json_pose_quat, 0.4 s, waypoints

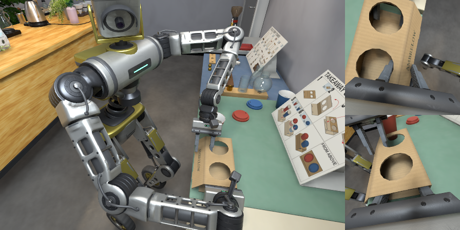R 462 -59 18, -29 77 -57, 93 36 0, 62. L 356 40 40, 14 -40 -91, -93 -36 1, 45. Base. Camera 504 -451 612, -40 67 -62, 86 51 0
{"right": {"position": [0.462, -0.059, 0.018], "rotation": [0.380, -0.500, -0.732, -0.263], "gripper": 0.062}, "left": {"position": [0.356, 0.040, 0.040], "rotation": [0.126, 0.805, -0.553, 0.175], "gripper": 0.045}, "base": [0.000, 0.000, 0.000]}

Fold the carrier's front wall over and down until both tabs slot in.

{"right": {"position": [0.459, -0.060, 0.003], "rotation": [0.368, -0.507, -0.738, -0.251]}, "left": {"position": [0.367, 0.042, 0.046], "rotation": [0.122, 0.804, -0.554, 0.178], "gripper": 0.027}}
